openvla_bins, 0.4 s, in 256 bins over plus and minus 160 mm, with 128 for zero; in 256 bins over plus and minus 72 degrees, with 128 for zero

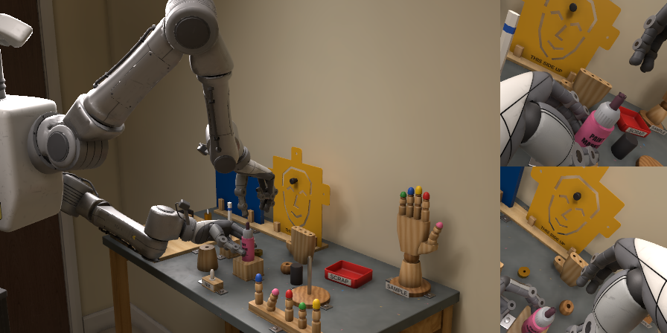R 12 107 1609, 3 97 25, 75 -19 63, 51, tips 13 17 134, 25 84 136, 7 84 135, -11 44 71. L -10 215 1651, 76 53 -39, -56 22 -80, 24, tips 15 -30 134, 25 -70 136, 7 -70 135, -11 -47 60. Base. Camera 1521, -2 -97 -25

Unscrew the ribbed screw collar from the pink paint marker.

116 136 136 128 128 128 126 128 128 128 128 128 128 128 128 128 128 128 128 128 128 128 128 128 128 24 128 128 128 128 128 128 128 128 128 128 128 128 128 128 128
